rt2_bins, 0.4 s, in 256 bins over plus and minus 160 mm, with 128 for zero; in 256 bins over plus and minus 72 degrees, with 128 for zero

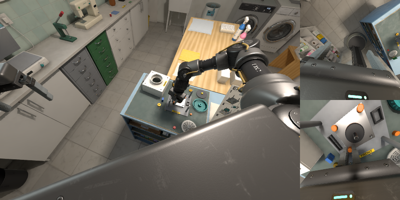R 445 -337 54, 0 0 -100, -87 -50 0, 13. L 411 280 453, 0 0 -100, 0 -100 0, 110. Base. Head -20 58. Camera 115 -24 743, 50 -18 -85, -34 -94 0

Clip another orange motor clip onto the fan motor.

0 128 128 122 128 128 128 255 128 128 128 128 128 128 0 128 128 128 128 128
